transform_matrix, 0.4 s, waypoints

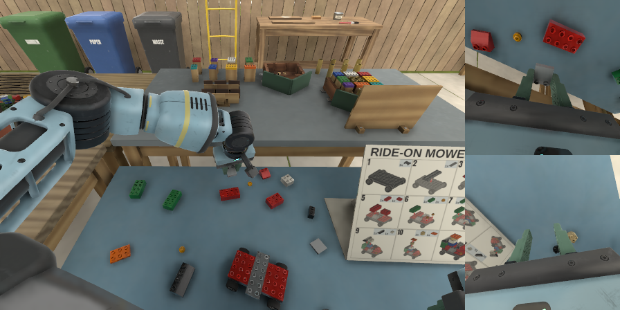R 360 -281 862, 0 -1 -100, -100 3 0, 41. L 623 187 812, 24 18 -95, -62 78 -1, 31. Base. Head 20 43. Camera 199 28 1297, 69 25 -68, 34 -94 0
right matrix: -0.028 -1.000 0.001 0.360 -1.000 0.028 -0.007 -0.281 0.007 -0.001 -1.000 0.862; gripper: 0.041
left matrix: -0.747 -0.621 0.238 0.623 -0.594 0.784 0.179 0.187 -0.298 -0.007 -0.955 0.812; gripper: 0.031
base: 0.000 0.000 0.000
head: 0.346 0.751

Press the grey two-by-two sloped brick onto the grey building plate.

right matrix: -0.028 -1.000 0.001 0.359 -1.000 0.028 -0.007 -0.281 0.007 -0.001 -1.000 0.862
left matrix: -0.906 -0.314 0.284 0.481 -0.301 0.949 0.092 0.107 -0.299 -0.002 -0.954 0.833; gripper: 0.000
